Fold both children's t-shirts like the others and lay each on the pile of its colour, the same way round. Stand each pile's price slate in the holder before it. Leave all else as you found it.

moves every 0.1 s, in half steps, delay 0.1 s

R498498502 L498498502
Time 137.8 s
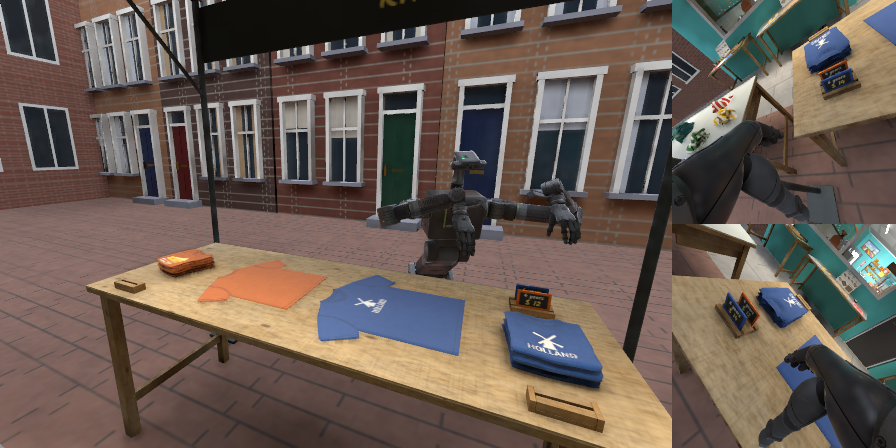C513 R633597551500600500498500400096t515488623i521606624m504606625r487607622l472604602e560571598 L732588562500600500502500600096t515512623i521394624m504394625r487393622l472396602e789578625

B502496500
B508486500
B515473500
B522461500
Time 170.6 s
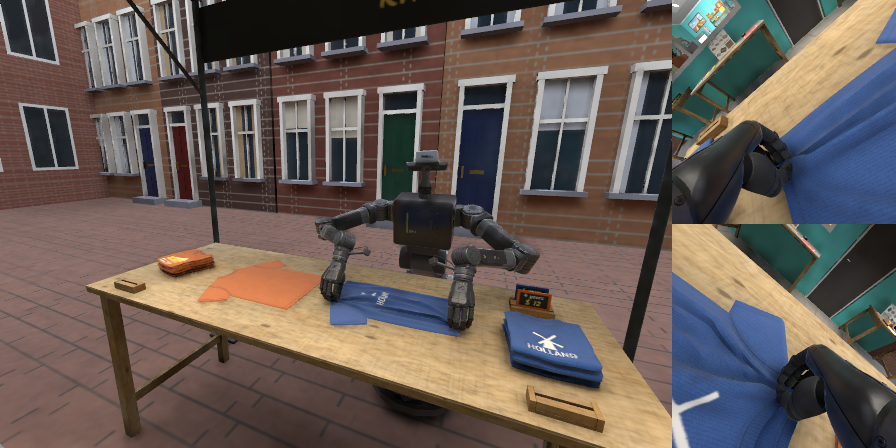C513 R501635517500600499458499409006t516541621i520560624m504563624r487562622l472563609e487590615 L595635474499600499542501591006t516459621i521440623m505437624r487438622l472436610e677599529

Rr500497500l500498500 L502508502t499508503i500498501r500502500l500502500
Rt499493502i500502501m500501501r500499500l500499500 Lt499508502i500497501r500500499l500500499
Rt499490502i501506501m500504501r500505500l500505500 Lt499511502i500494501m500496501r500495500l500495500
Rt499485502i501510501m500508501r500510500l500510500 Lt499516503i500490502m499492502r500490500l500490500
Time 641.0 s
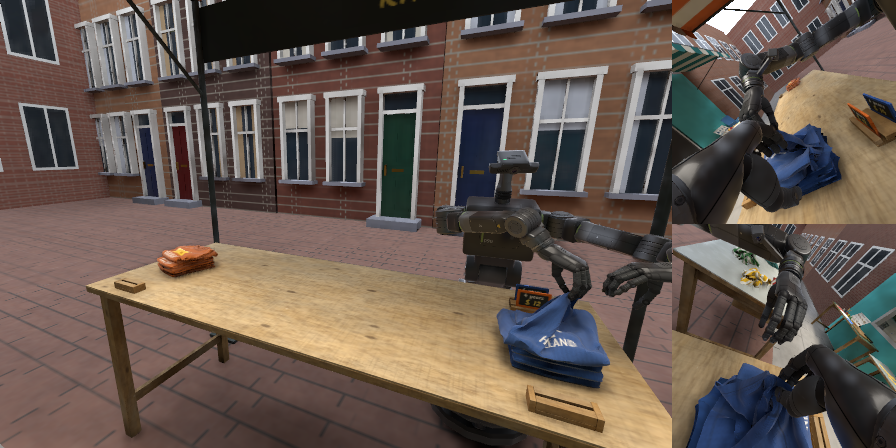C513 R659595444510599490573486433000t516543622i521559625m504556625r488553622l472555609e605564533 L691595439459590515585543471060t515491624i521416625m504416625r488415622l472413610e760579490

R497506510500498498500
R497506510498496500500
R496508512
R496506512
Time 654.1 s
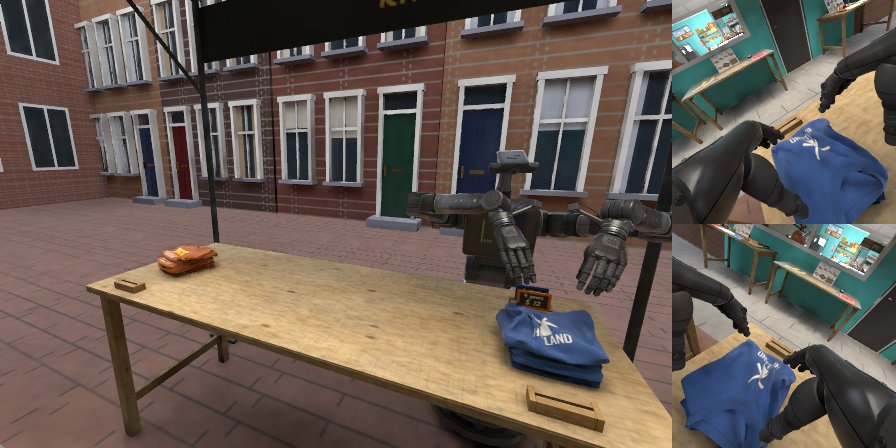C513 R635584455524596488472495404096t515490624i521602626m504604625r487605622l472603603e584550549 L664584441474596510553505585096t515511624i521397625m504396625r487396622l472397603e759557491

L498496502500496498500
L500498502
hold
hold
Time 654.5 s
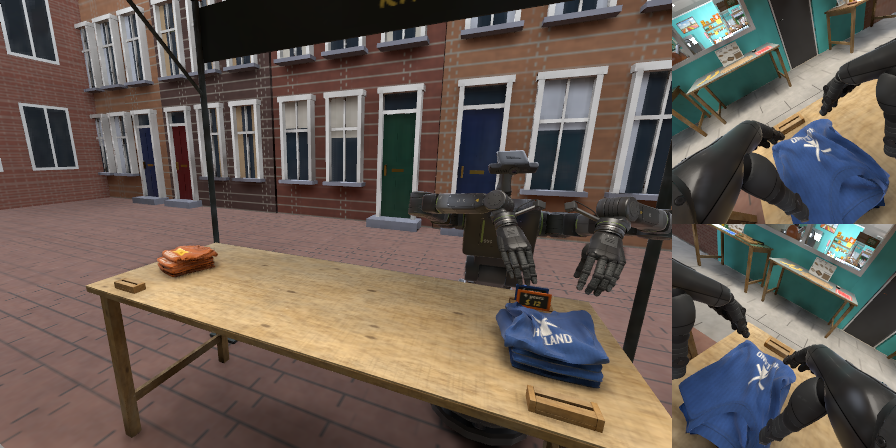C513 R635584454524596488471496404096t515490624i521602626m504604625r487605622l472603603e584550548 L663584441475596510552504586096t515511623i521398625m504396625r487396622l472397603e758557491

B496500500
B483501500
B467501500
B454502500
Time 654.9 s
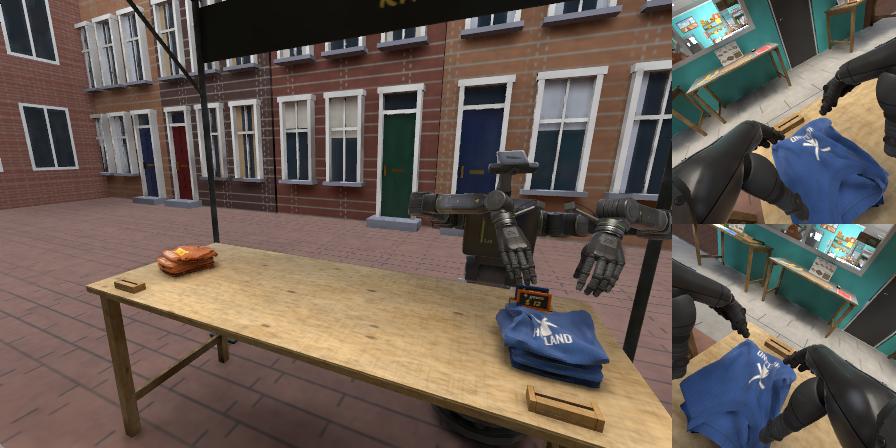C513 R636586457525596489471496404096t515490624i521602626m504604625r487605622l472603603e586550555 L664586444476596511552504586096t515511623i521398625m504396625r487396622l472397603e761557497

B452502501
L499496506 B457502501
B472501500
hold
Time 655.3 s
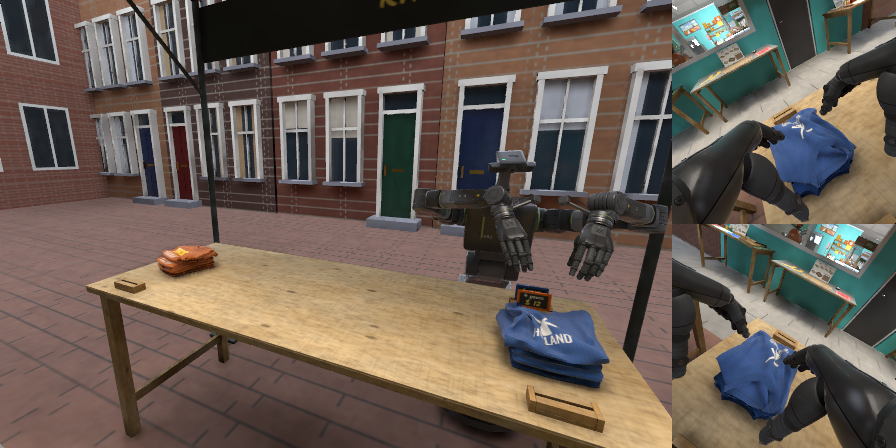C513 R646583478524596488471495404096t515490624i521602626m504604625r487605622l472603603e594550570 L674583465475596509551505586096t515511623i521398625m504396625r487396622l472397603e768557513

hold
hold
hold
hold
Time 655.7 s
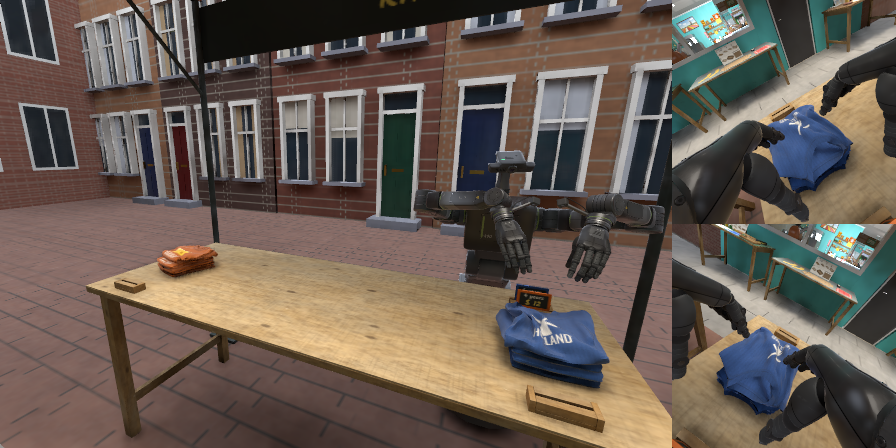C513 R644585475525596489471496404096t515490624i521602626m504604625r487605622l472603603e594551570 L673585462475596511552504586096t515511623i521398625m504396625r487396622l472397603e767557513

hold
hold
hold
hold
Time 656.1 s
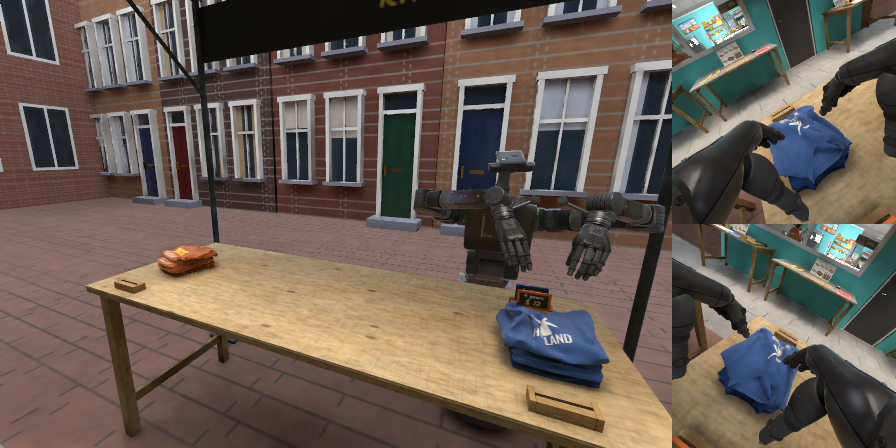C513 R645584476524596488471495404096t515490624i521602626m504604625r487605622l472603603e594550570 L674584463475596510552505586096t515511623i521398625m504396625r487396622l472397603e768557513

hold
R497506506495500503500t500503501m500498500r500499500l500499500 L504504503494500501500t500497501i500499500m500501500l500501500
R495514509491502507500t500506501i500498500m500495500r500495500l500497502 L510512503488498500500t500494501i500503500m500505500r500504500l500504502
R494524511488502510500m500495500l500498501 L512520502484498502500t500494501l500502501
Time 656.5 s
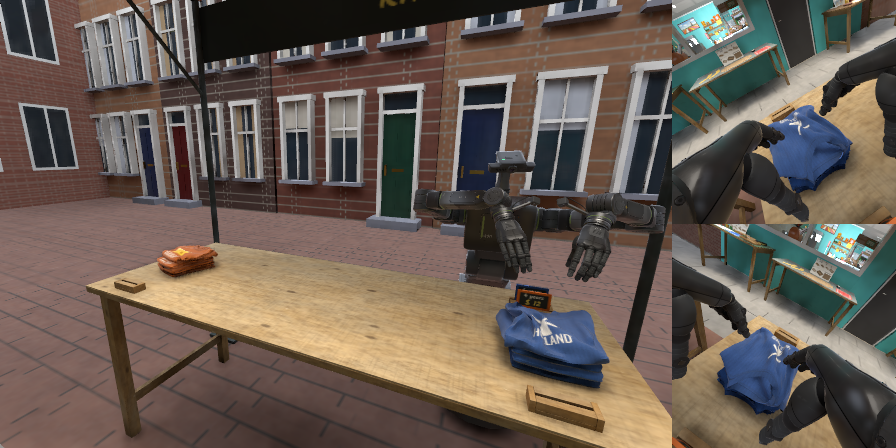C513 R644586477522596485471492405094t515493624i521601626m504602625r487603622l472602604e593551571 L674586463475597506551508586095t515508624i521398626m504397625r487396622l472399604e770558513

R495526509486502512500t500505500i500496499m500495500r500495500l500497502 L512520500482498501500t500496500i500505500m500505500r500504500l500502501
R493532509484504514500t500503499i500497498m500495500r500495500l500495503 L512526498479498503500t500496500i500504500m500505500r500504500l500504502
R493534509484504516500t500503499i500495498m500495500r500495500l500493503 L510528497477498503500t500496500i500504500m500505500r500504500l500505503
R493536509484504516500t500504500i500498499m500495500r500495500l500497501 L508532499477498503500t500496500i500504500m500505500r500504500
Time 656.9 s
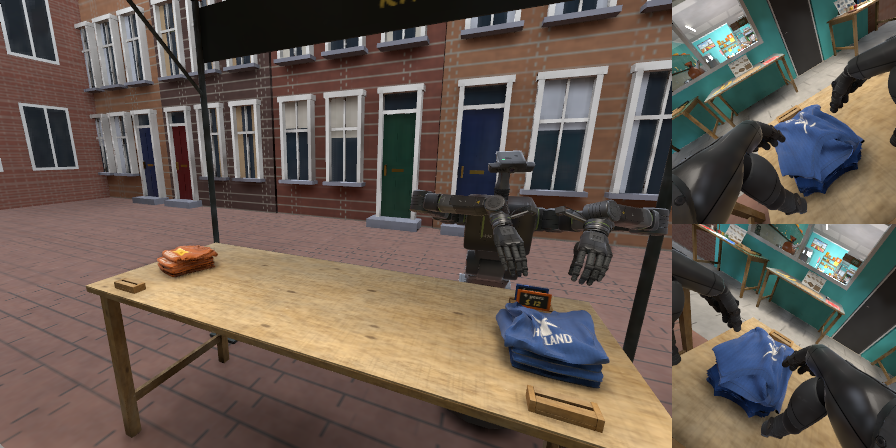C513 R643592478514596476470481407082t515498624i521594625m504596625r487597622l472598606e590552572 L677590462473596494550519585084t515502625i521404626m504403625r487401622l472402606e775561515

R493536507482504516500t500507500i500494500m500495500r500495500l501497501 L506530497477498503500t500497500i500504500m500505500r500504500l501507503
R493536505482504514500m500495500r500495500l501496502e496516497 L506532497477496505500t500497500i500504500m500505500r500504500
R494536503482502514500t500503500i500497500m500499500r500493500l500493502e499516496 L505532497477496505500t500497500i500504500m500505500r500506500l500505501
R494536503482502514500t500509500i500495500m500497500r500494500 L503532496479496505500t500497500i500504500m500505500
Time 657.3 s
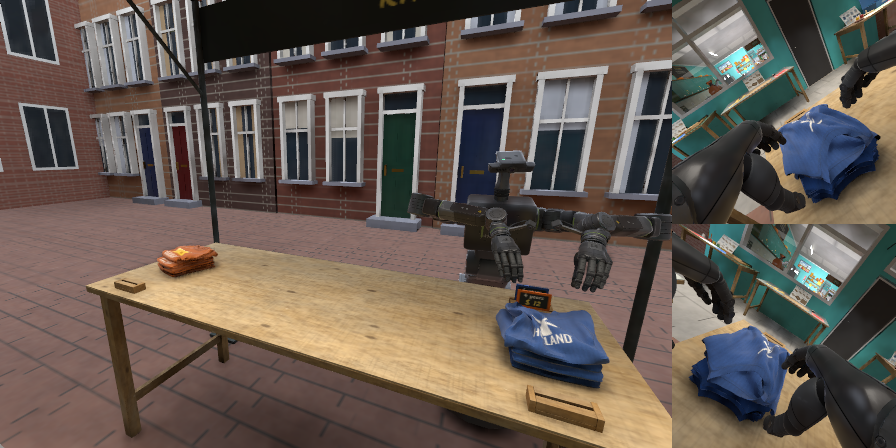C513 R641600478501593462471464411069t515505624i521588625m505590625r487590622l473591609e589556572 L678598460471593476547536581073t515498625i521410626m504410625r488408622l473411609e779567515

R494536501482504512500t500505500i500495500m499495500r500497500l500495501 L503530494479498505500t500497500i500504500m500505500r500504500l500504500
R494532501484504510500t500504500r500496500 L501528492481498503500t500497500i500504500m500505500r500504500l500502500
R496530499486502510500t500502500i500497500m500495500r500496500l500497500 L501526494483498504500t500497500i500504500m500505500r500505500l500503500e502524500
R496524499486502510500t500502500m501500500r500496500 L501520496485496504500t500497500i500504500r500505500e500520500
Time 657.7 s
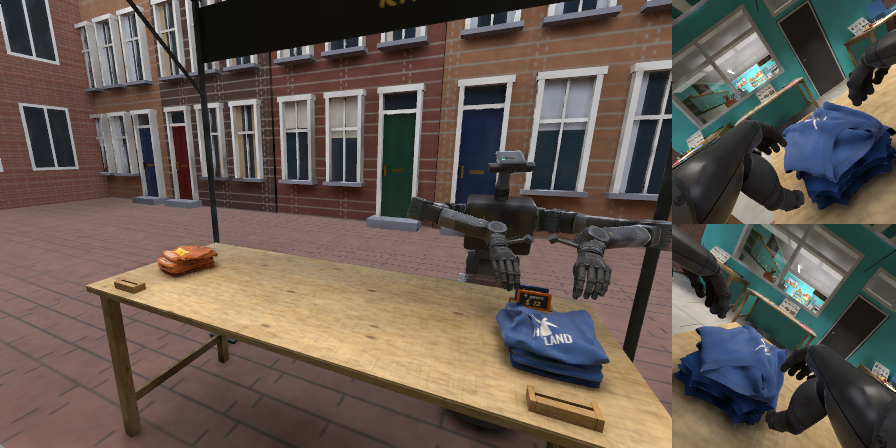C513 R639607477493588452472452417059t515510624i521583625m504585625r488584622l472585609e589561571 L678604457469588463544548576064t515494625i521415626m504416625r488413622l473415609e781572516

R498520500489502509500t500508500i500496500m500499500 L500518498488498502500t500496500i500504500r500504500
Rt500501500i500499500 L498510500492500501500r500503500
R498502502t500507500i500496500m500497500 L498502500496500501500t500496500i500501500
Rt500497500i500501500 L500496502t500499500i500501500m500501500
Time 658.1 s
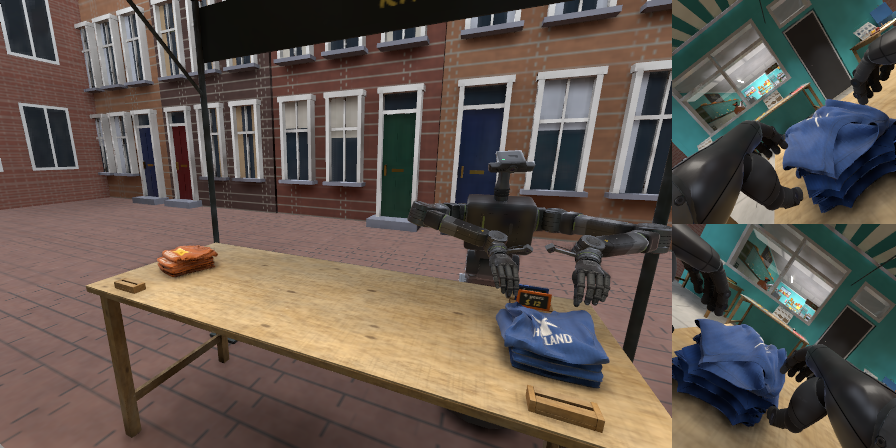C513 R639610476490585448473447419053t515514624i521581625m504584625r488582622l472584609e590564570 L679607457468585458543553573058t515491625i521418626m504418625r488417622l473416609e781575516

Rm500498500 Lt500494500i500504500m500502500
Lt500499500i500501500m500500501
R498500500498500500500 L496500497i500499500m500499500
R497506492496500501500 L495506491498500502500
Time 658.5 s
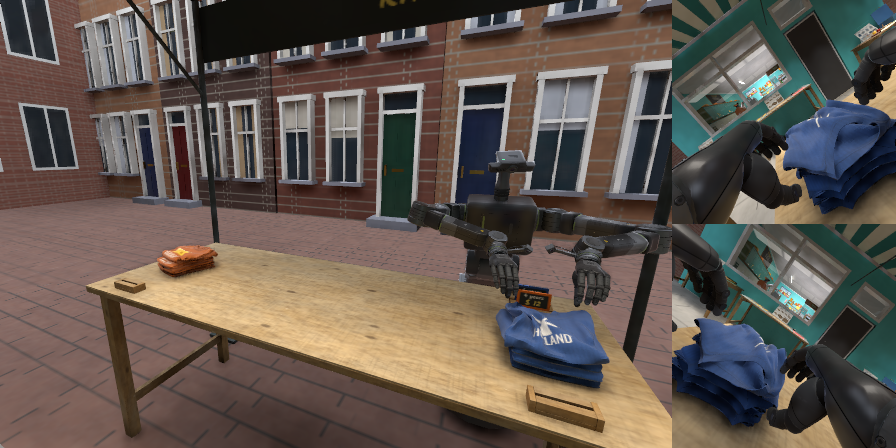C513 R639610476490585448473447420054t515512624i521581625m504582625r488582622l472584609e590564570 L679607456468585458543553573054t515488625i521420626m504419626r488418622l473416609e781575516

R496510485496500501500 L492510485496500501500
R496512485496500501500 L492510483494500501500
R494508485494500501500 L493506481494500501500t500499500
R494506485494500501500e507508493 L492504483496500501500
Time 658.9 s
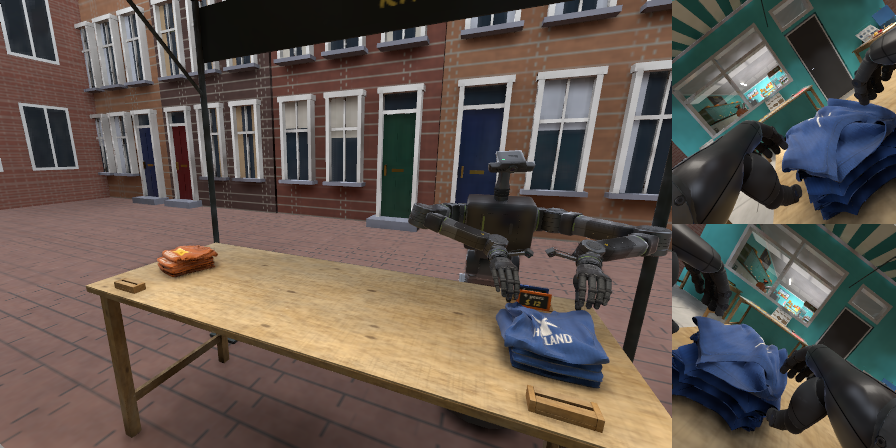C513 R638612473489583446474445421054t515512624i521581625m504582625r488582622l472584609e591567569 L677609453467583455542555572055t515488625i521419626m504418625r488418622l473416609e779578515

R494504483m500499500r500499500l500499500 L491500481t500497500i500502500m500501500r500501500l500501500
R494504483 L491500481t500499500i500501500
R490504482t500503500i500499500r500499500 L491500481t500498500i500501500r500501500
R490502482t500508500i500496500m500499500r500499500 L491500481t500500499m500501500
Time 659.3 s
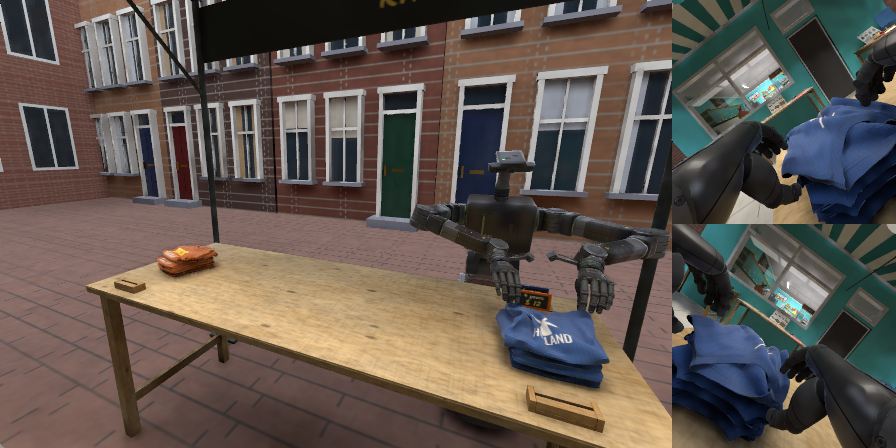C513 R637614469488582444474443422054t515512624i521581625m504581625r488582622l472583609e592568567 L676610448466582454542556571052t515487625i521420626m504419625r488418622l473417609e777579514

R492500487t500504500i500495500m500496500r500496500l500496500 L492500485t500497500i500504500m500505500r500504500l500504500
R495502493t500505500i500497500m500498500r500493500l500493500 Lt500495500i500503500m500502500
R496502499t500501500m500498500r500498500l500498500 L498500500t500498500m500502500r500502500l500502500
R498504502t500503500i500496500m500495500r500495500l500496500 L499500504t500496500i500505500m500505500r500505500l500505500
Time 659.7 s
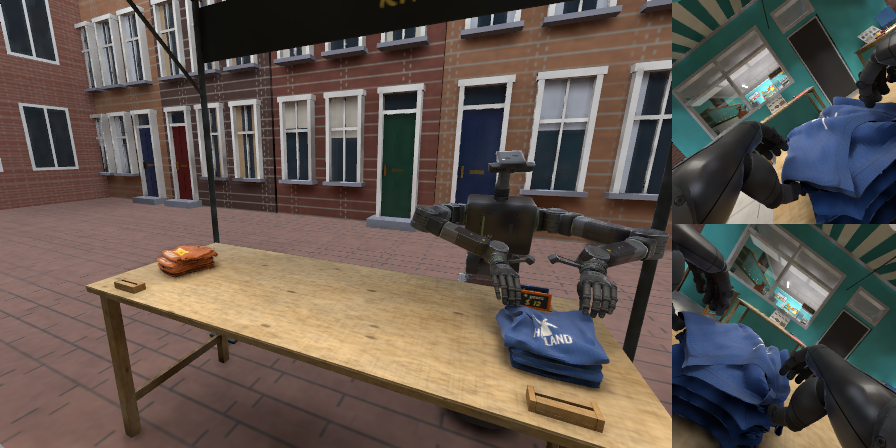C513 R636615466488582444474443422045t515518624i521577625m504578625r488577622l472578609e593569567 L675610445466582454542556571046t515483625i521422626m504422625r488422622l473420609e775579513

R498504502t500503500r500495500l500494500 L499502504t500496500i500506500m500505500r500505500l500505500
R498504502t500504500i500495500m500495500l500495500 Li500506500m500505500r500505500l500505500e500498500
R498504502t500504500i500496500m500495500r500495500l500495500 L500500502t499492500i500506500m500505500r500506500l500505500
R498504502t499504500i500496500m500495500r500495500l500495500 L500500502t499496500i500506500m500505500r500506500l500505500
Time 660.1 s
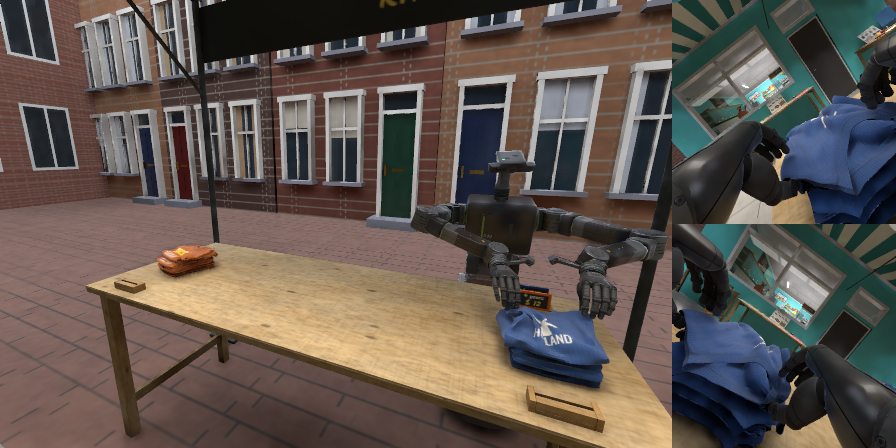C513 R636616466488582444474443422036t516522624i521572625m504573625r488572622l472573609e593570567 L675611445466582454542557571036t516479625i521429626m504427625r488427622l473425609e775579513

R498504502t499508500i500491500m500491500r500495500l500495500 L500502502t500492500i500506500m500509500r500506500l500505500
R496504499t500503500i500498500m500499500r500496500 L500502502t500496500i500506500m500505500r500506500l500505500
R496504499t501510498i500494499m500497499r500496500l501496500 L500502502t500491500i500506500m500505500r500506500l500506500
R498504502t502518494i500491497m500495498r500494500l501495500 Lt500495500i500506500m500505500r500506500
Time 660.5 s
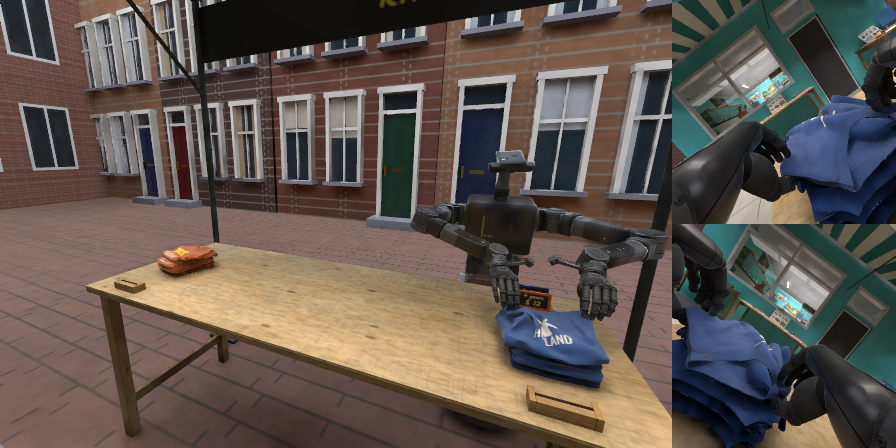C513 R635617466488582444474443422023t515529624i521566625m504567625r488566622l472568609e593571567 L675612445466582454542557571021t515472625i521436626m504435625r488435622l472432609e775580513

R498504502t501518494i500490497 L502500502t500495500i500506500m500505500r500506500l500505500
R498502502t501512496l500497500 L501500504t500495500i500507500m500505500r500506500l500505500
R498500502i499496500m500497500r500498500l500498500 L499500504t500495500i500507500m500505500r500506500l500505500
R500500502l500498500 Lt500494500i500507500m500505500r500506500l500505500
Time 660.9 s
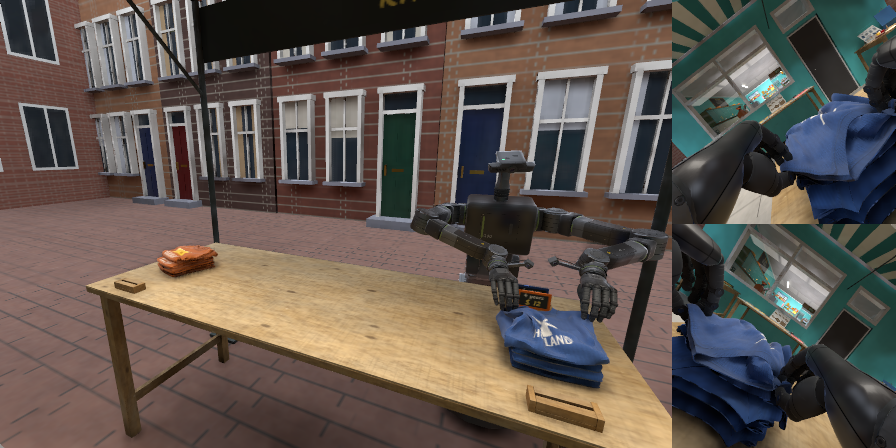C513 R635618466488582444474443422003t517542620i521559623m504562624r488561622l473563609e593571567 L675613446466582454542557571007t515465625i521444626m504442625r488443622l472439609e775580514

Rt500506498i500495499m500497500r500498500l500498500 Lt500494500i500508499m500505500r500506500l500505500
R500498502t500508498i500494498m500496499r500498500l500497500 Lt500493499i500508498m500506500r500506499l500505500
Ri500493498r500497500e502494498 Lt500491499m500506500r500506499l500505500
Rt501509497l500498500 Lt500495498i499504498m500506499l500505500
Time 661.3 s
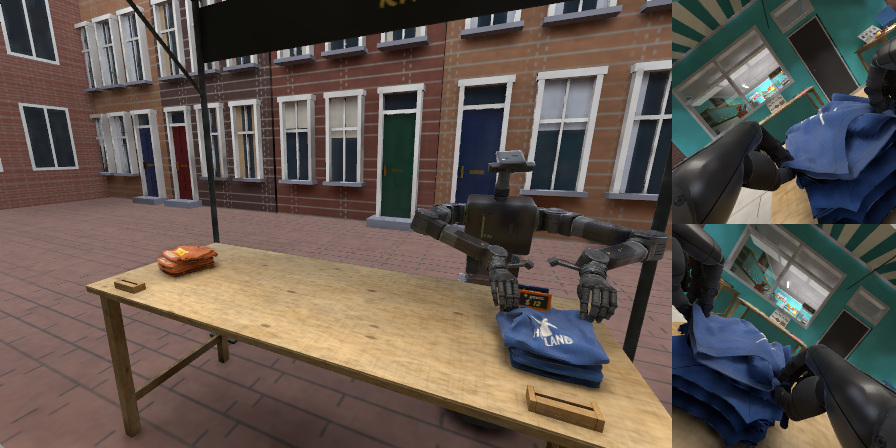C513 R635618466488582444474443422002t516542621i521559624m504560624r488558622l473560609e593571567 L675613445466582454542557571002t515464626i522448626m504446626r488450622l472445609e775580513

Ri500492498m500496499r500498500l500498500 Lt500493498m500503499l500506500
Rt501509496 Lt501485495i499509497m500504497
Rr500499500 Lt502476492i499511496m501506497
Rt500510496i499492497m500496499r500499500l500499500 Lt503471489i498513494m501507496
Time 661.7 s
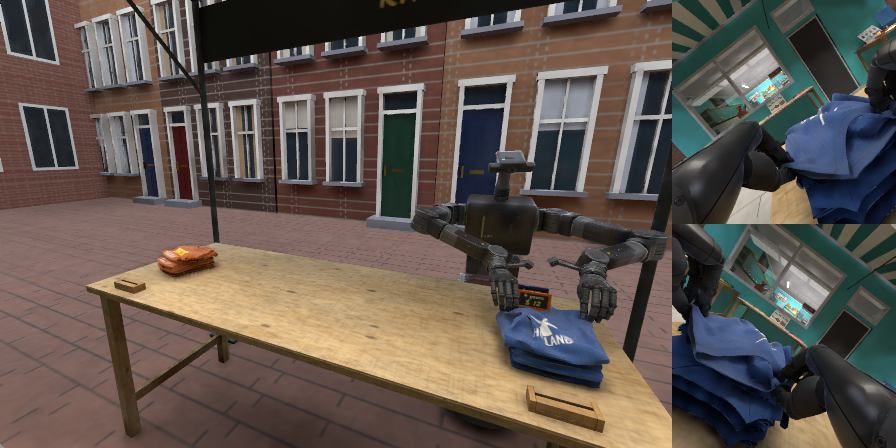C513 R635618466488582444474443422002t517542621i521559625m504559624r488556622l473558609e593571566 L675613445466582454542557571001t515464626i522449626m504448626r488453621l472451609e775580513

hold
Ri499491497r500499500
Rt501511496l500499500
Lt504474490
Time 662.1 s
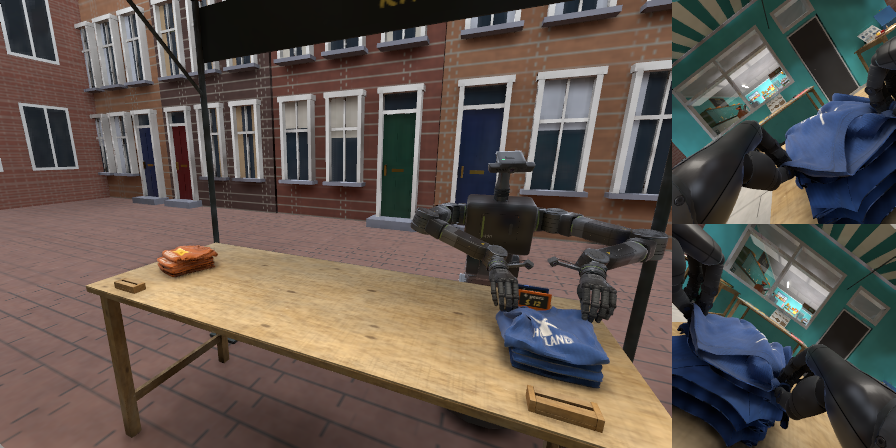C513 R635618466488582444474443422001t516542622i520559625m504558625r488555622l472557609e593571566 L675613445466582454542557571000t513463625i517447626m504448626r488453621l472451609e775580513

Rm501496498r500499500 Li503516494
hold
hold
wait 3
Ri500490497
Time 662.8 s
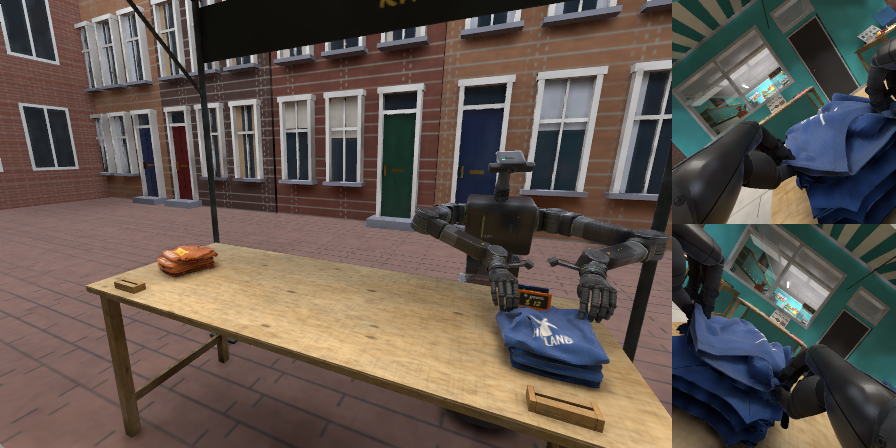C513 R635618466488582444474443422001t517542622i521559625m504558625r488554622l472556609e593571566 L675613445466582454542557571000t516461625i525448626m504450625r488453621l472451609e775580513

hold
Rt500512496
Rm500495499l500499500
Rr500499500
Ri499489496
Rt500513495m500494498l500499500
Rr500499500l500499500
hold
Rr500499500l500499500
Ri500488496
hold
Rt501514494
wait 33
R498484500498500502500 L500486500498500502500
R497468495 L498474498
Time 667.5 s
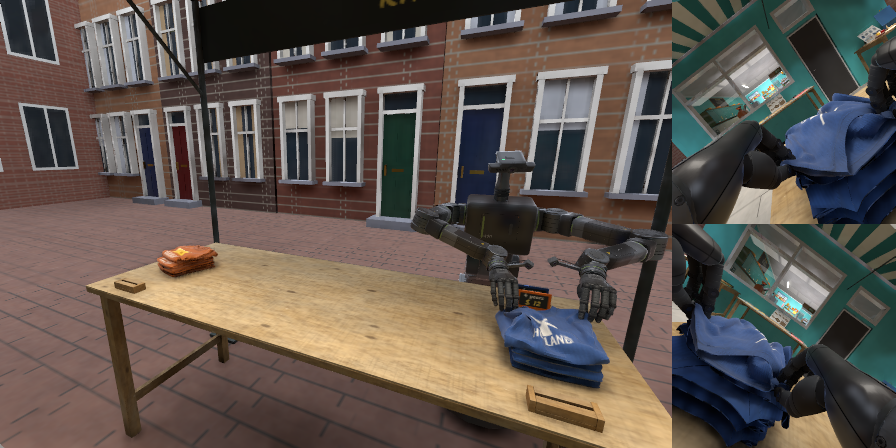C513 R635618466488582444474443422001t517542622i521558625m504557625r488552622l472554609e593570567 L675612445466582454542557571000t516461625i525448626m504450625r488453621l472451609e775580513

R495458493496500501500 L496466497496500501500
R493456493m501494497 L496464497496500501500
R493452493496500501500e502474502 L496462497496500501500e496480497
R495446493e504472501 L497456495496500501500
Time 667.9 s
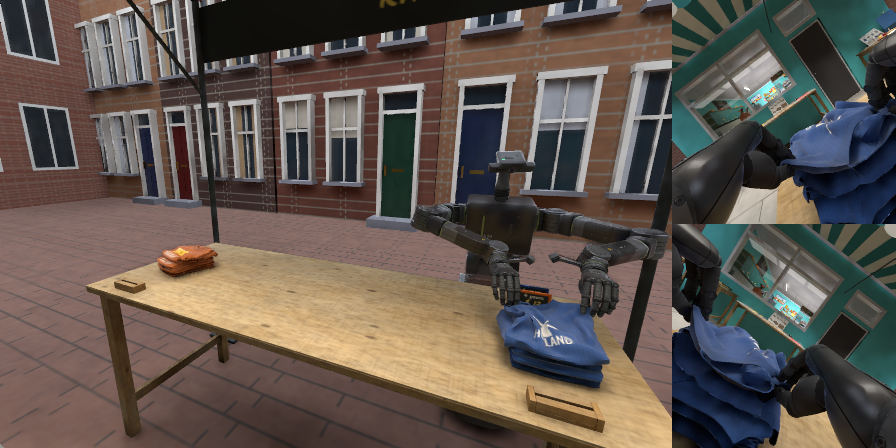C513 R634609463487580442475440424001t517542622i521559626m504557625r488552622l472554609e593566567 L675605444465580452541559569000t516461625i525448626m504450625r488453621l472451609e775577513

R495446493496500501500e504472503 L496454497495500503500
R493442493495500503500 L496452497495500503500
R493440493495500503500 L495450495496500501500
R493438491496500501500 L495448495494500501500
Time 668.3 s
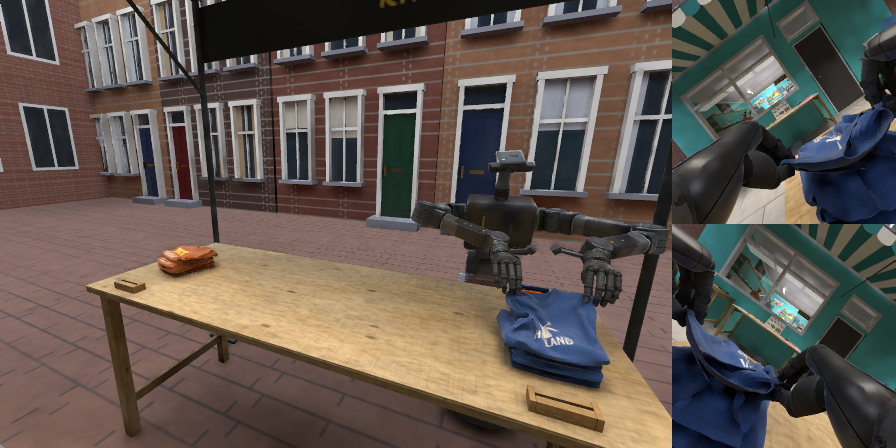C513 R633599462486579440476438425001t517542622i521559626m505557625r488552622l472554609e593561568 L674597443464579450540562568000t516461625i525448626m504450625r488453621l472451609e775573513

R493434491494500501500e506470503 L495444495494500503500
R493432493494500503500 L495442493494500503500
R493430493494500503500 L495440493494500503500
R493428493492500503500 L493438493492500503500
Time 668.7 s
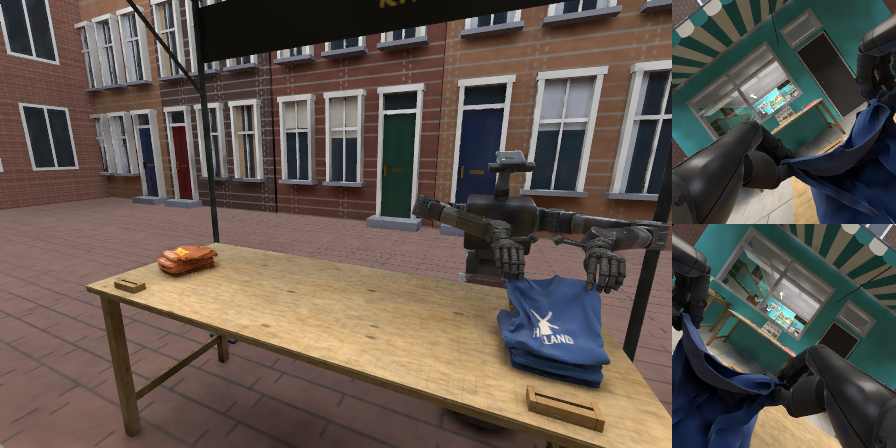C513 R632586459485576437477435427001t517542622i521559626m505557625r488552622l472554609e594555569 L673586441462576447539565565000t516461625i525448626m504450625r488453621l472451609e774569513

R493428493492500503500e507472505 L493438493492500503500e490476499
R491426493491500505500e509468505 L493436493491500505500e488474498
R491424493491500505500e510472503 L493436493491500505500
R493424493492500503500e512474504 L491434493491500505500
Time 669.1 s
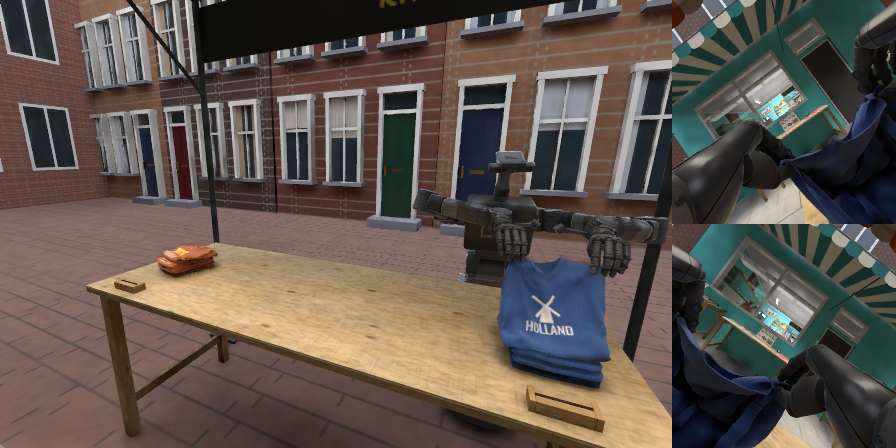C513 R630569457482571432479430432001t517542622i521559626m505557625r488552622l472554609e595549570 L671572438460571442537570561000t516460625i525448626m504450625r488453621l472451609e772565513

R493424493490500503500 L493432493492500503500
R493422495489500505500 L493432495492500503500
R494424499491500505500 L494430499489500505500
R494422501491500505500e513470506 L494430501489500505500
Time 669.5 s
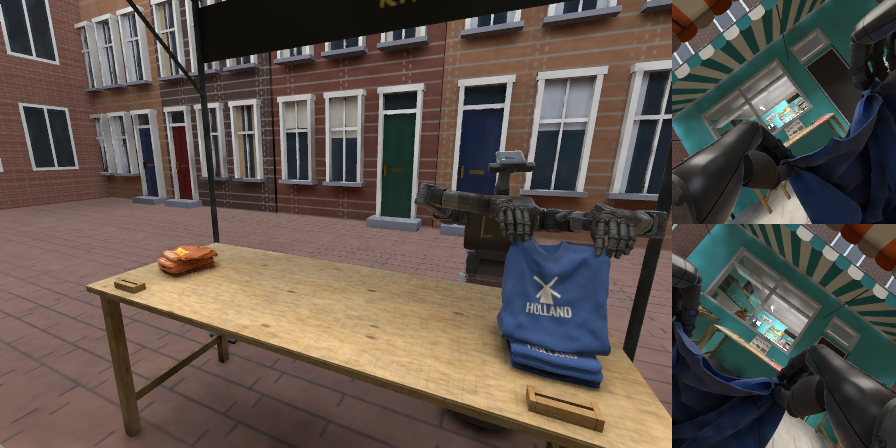C513 R629554455481567428481425436001t517542622i521559626m505557625r488552622l472554609e597544571 L670559437458566438535575557000t516460625i525448626m504450625r488453621l472451609e770560513

R495424503489500505500 L495426503489500505500
R495424507490500503500 L495428507491500505500e486470502
R496426512490500503500 L496426512491500505500
R496424514489500505500 L496426514489500505500
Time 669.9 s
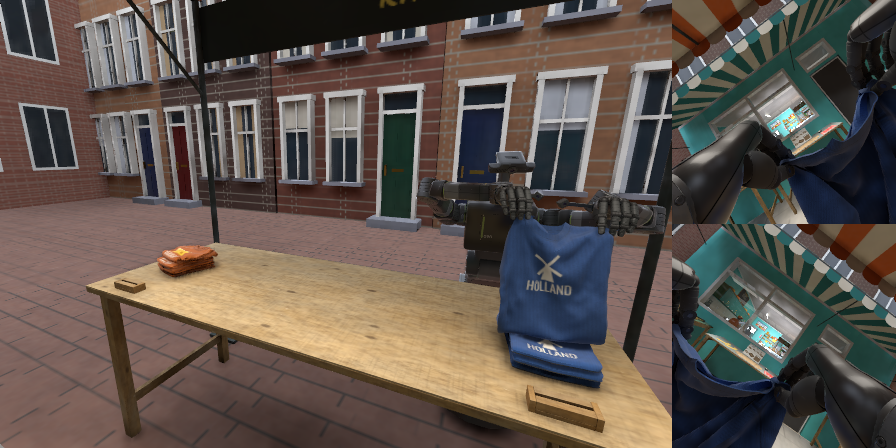C513 R628541455479562424483421441000t517542622i521559626m505557625r488552622l472554609e599538573 L669546437457561434533579552000t516460625i525448626m504450625r488453621l472451609e768555513

R498430516491500505500 L498430516490500503500
R498428516491500505500 L498428516490500503500
R497430520489500505500e506474515 L497428520491500505500e495472505
R497432522489500505500 L497430522491500505500
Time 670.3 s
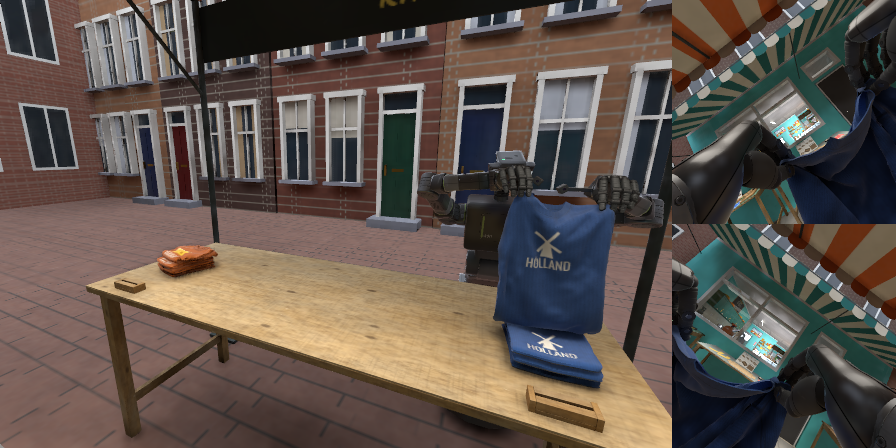C513 R627525458477555420486417447000t517542622i521559626m505557625r488552622l472554609e599533576 L669530440455555430530584546000t516460625i525448626m504449625r488453621l472451609e767550515

R497434522492500503500 L497432522491500505500
R495436520492500503500 L497434520491500505500
R495440520492500503500 L497438520492500503500
R495440522494500503500e506478513 L497440522494500503500
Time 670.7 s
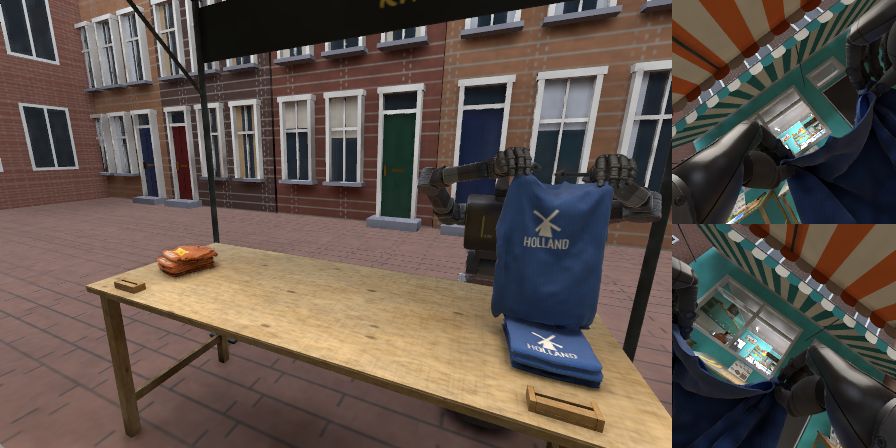C513 R627512461476550417488413452000t517543622i521559626m505557625r488552622l472554609e600529579 L668517443453550427528587541000t516460625i525448626m504449625r488453621l472451609e765545516

R495442523494500503500e506476515 L495442523494500503500
R494442525494500503500 L494444525494500503500
R494448525494500501500 L494448525494500501500
R494450525496500501500 L494450525496500501500e490474511
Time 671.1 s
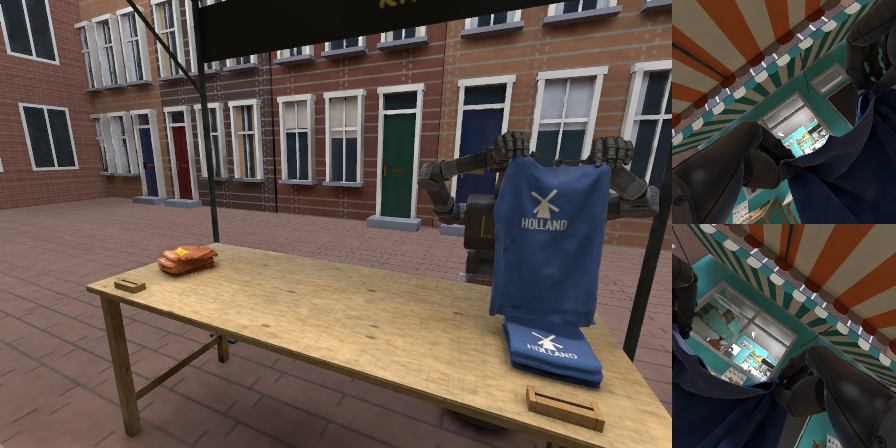C513 R626502465475546415490411455000t517543622i521559626m505557625r488552622l472554609e600525582 L667507447452546425526589538000t516460625i525448626m504449625r488453621l472451609e763541517

R494454525496500501500 L495452523496500501500e490474511
R494454525496500501500 L496454526496500501500e491478509
R496456526496500501500 L496458526494500501500e491482507
R497462524496500501500 L495462523495500503500
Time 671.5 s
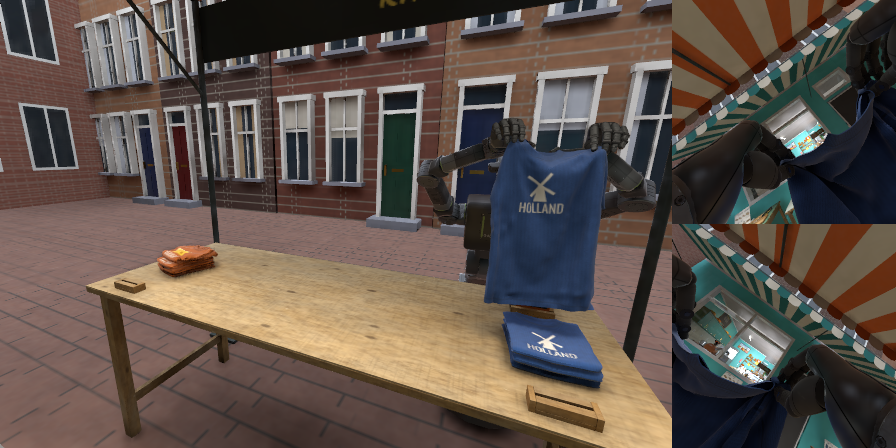C513 R625492470475544414490410457000t517543622i521559626m505557625r488552622l472554609e600522585 L666497452452543424525590535000t516460625i525448626m504449625r488453621l472451609e762536519

R497464522496500501500 L495464520495500503500
R496472518496500501500 L495468520
R496482512 L498480514
hold
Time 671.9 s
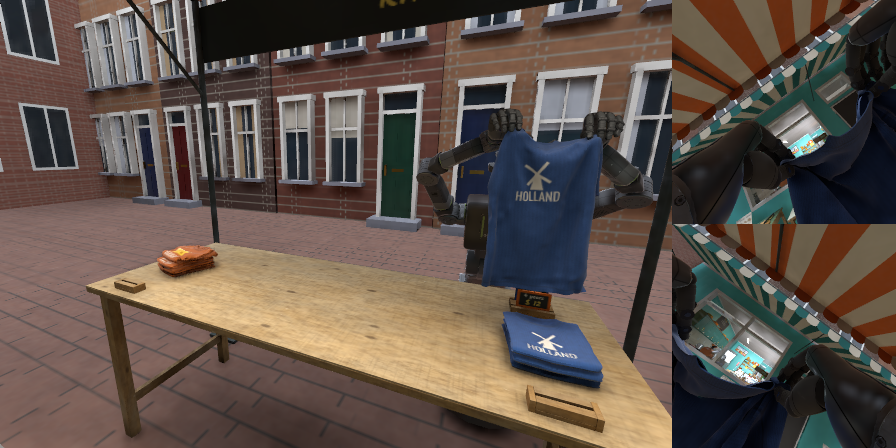C513 R624486473474541413491409460000t517543622i521559626m505557625r488552622l472554609e600521587 L666491455451541423524591533000t516460625i525448626m504449625r488453621l472451609e760534520

R499496504
hold
hold
hold
